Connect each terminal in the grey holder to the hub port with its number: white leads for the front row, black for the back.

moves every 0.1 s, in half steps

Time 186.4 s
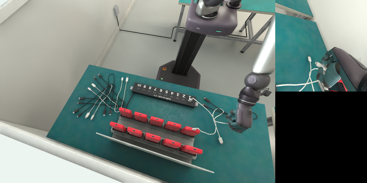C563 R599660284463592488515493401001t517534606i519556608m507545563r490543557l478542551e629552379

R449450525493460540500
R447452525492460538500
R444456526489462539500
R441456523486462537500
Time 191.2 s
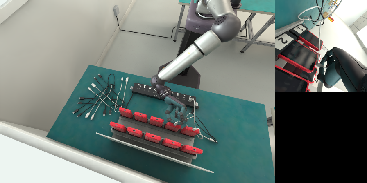C563 R534648281479504402598497479000t515535605i519556608m507545563r490543556l478542551e580587362

R499506502505500504500
R499506504499492504500
R498506506492488501500
R495508506489494494500
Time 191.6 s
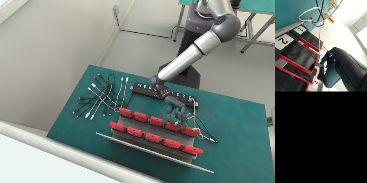C563 R534648280482504402598498482000t514536605i519556608m507545563r490543556l478542551e579588362

R495508506491506488500
R496506502499518484500
R496506502506520485500
R496506499513510489500
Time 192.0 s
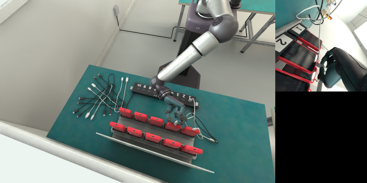C563 R534648281478503403597492477000t514536605i519556608m507545563r490543556l478542551e579588362

R497506500517496497500
R497506500515484506500
R499508502511480513500t506517491m500501500
R500508503504490515500
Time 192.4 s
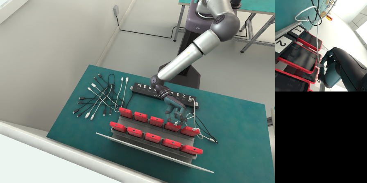C563 R534648280482509402598493481000t514536605i519556608m507545563r490543556l478542551e578587362

R502508504497504515500
R499508504494510505500
R498508503492508497500
R495508504495504494500
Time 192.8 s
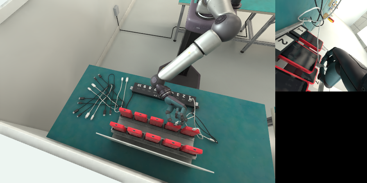C563 R534648280480506402598497480000t514536605i519556608m507545563r490543556l478542551e580587362

hold
hold
hold
R498504503
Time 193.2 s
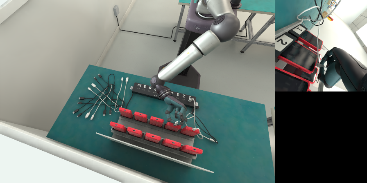C563 R534648280480505402598495479000t514536605i519556608m507545563r490543556l478542551e579587362

R498500503499500502500
R498496503498500503500
R499492502498500506500
R498490499
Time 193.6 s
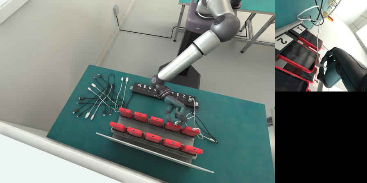C563 R534647280480505402598496480000t516536605i519556608m507545563r490543556l478542551e579587362

R500488497
R500490497
hold
hold
hold
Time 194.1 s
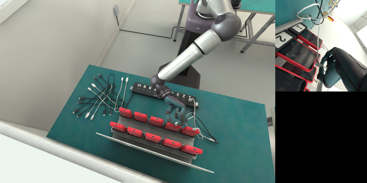C563 R534646280480504402598497479000t516535605i519556608m507545563r490543556l478542551e580586362

R496498502491500486500
R496500502483500475500
R495502504483500475500
R498502503
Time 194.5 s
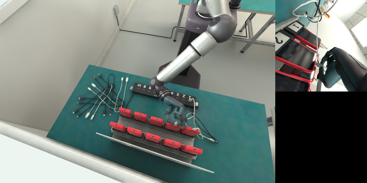C563 R533646280480500402597486480000t516535605i519556608m507545563r490543556l478542551e576588363

R498504503
R500506503
R502506501
hold
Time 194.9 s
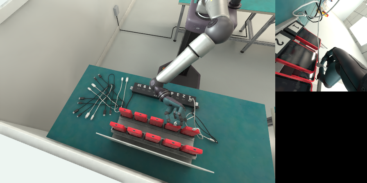C563 R533647280480499402597484480000t516535605i519556608m507545563r490543556l478542551e575590363

R502504501
hold
hold
hold
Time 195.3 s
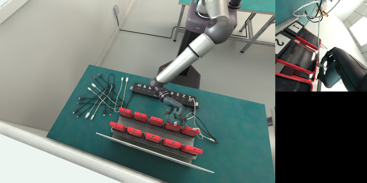C563 R533647280480499402597484480000t515536605i519556608m507545563r490543556l478542551e575590363

R499502502
hold
hold
hold
R502500501
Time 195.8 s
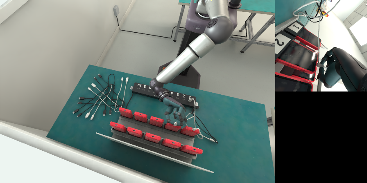C563 R533647280480499402597484480000t515536605i519556608m507545563r490543556l478542551e575590363

hold
R503500500
R503500500500492500500
R500500500500486500500
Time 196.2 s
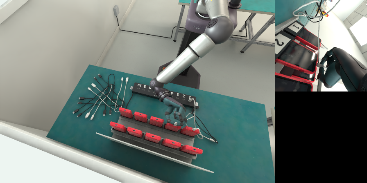C563 R534647279480499402597485481000t515536605i519556608m507545563r490543556l478542551e575590363

R497500500500482500500
R496500502500484500500
R496500502500492500500
R498500503500502500500
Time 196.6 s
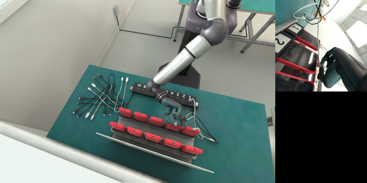C563 R533647279488499401598484489000t515536605i519556608m507545563r490543556l478542551e572593364

R496500505500512500500
R498500506500520500500e526488492
R501500506500524500500
R501500506500526500500
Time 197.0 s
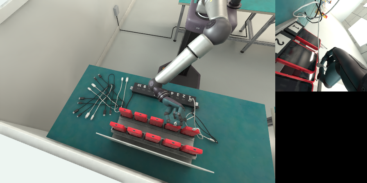C563 R533647280481499402597484482000t515536605i519556608m507545563r490543556l478542551e575591363

R504500505500524500500
R504500505500518500500
R503500502500510500500
R504500501500500500500
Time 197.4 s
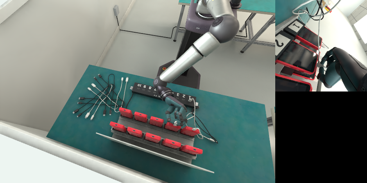C563 R533647280471499404595484472000t515536605i519556608m507545563r490543556l478542551e579588362

R503500500500490500500
R501500498500482500500
R497500500500484500500
R497500500500488500500
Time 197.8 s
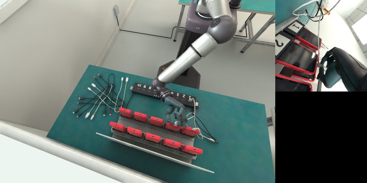C563 R533648280477499403596484477000t515536605i519556608m507545563r490543556l478542551e577589362

R496502502
hold
hold
hold
hold
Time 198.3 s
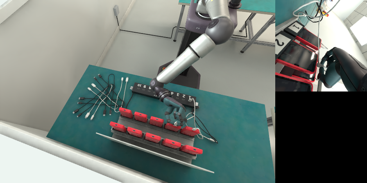C563 R533648280479499402597484480000t515536605i519556608m507545563r490543556l478542551e576590363

R500500503
R500496503
R500494503
R500492503
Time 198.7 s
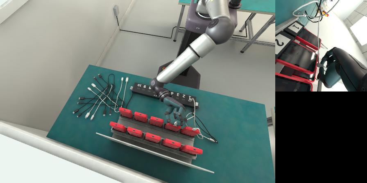C563 R533647280479499402597484480000t515536605i519556608m507545563r490543556l478542551e576590363

R502492501
hold
R502494501
hold
